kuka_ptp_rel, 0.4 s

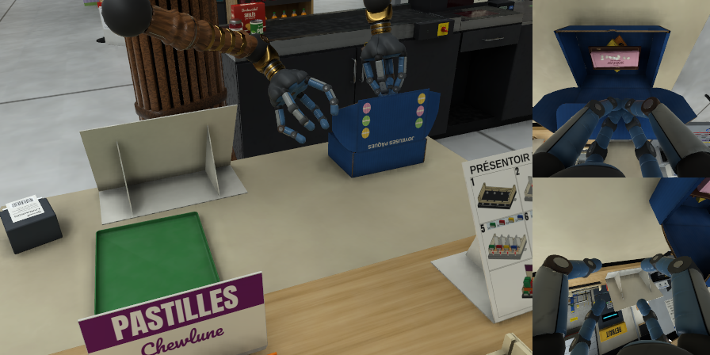R joints 38 85 -121 127 14 -80 81, 680 -92 213, 78 3 -63, 54 48 69, 99, tips 0 -60 179, 60 0 179, 0 59 179, -60 0 179. L joints 49 98 -113 111 74 -50 -1, 715 200 226, 31 -15 -94, -29 92 -24, 4, tips 0 13 180, 11 1 180, 0 -11 180, -10 1 180. Torso joints 440. Base. Camera 1477 -1027 735, -64 59 -49, 70 72 -5

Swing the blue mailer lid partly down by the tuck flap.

R: PTP_REL {A1 -0.02, A2 -0.04, A3 -0.04, A4 -0.06, A5 -0.04, A6 0.03, A7 0.01}
L: PTP_REL {A1 6.95, A2 1.81, A3 0.44, A4 4.45, A5 1.04, A6 2.48, A7 -3.65}
L: GRIP(99.4)
L: SET_thumb({thumb_x 0.0, thumb_y 50.7, thumb_z 1.1})
L: SET_index({index_x 52.4, index_y -0.3, index_z 1.6})
L: SET_middle({middle_x -0.4, middle_y -56.3, middle_z 1.1})
L: SET_ring({ring_x -55.2, ring_y -1.2, ring_z 0.9})
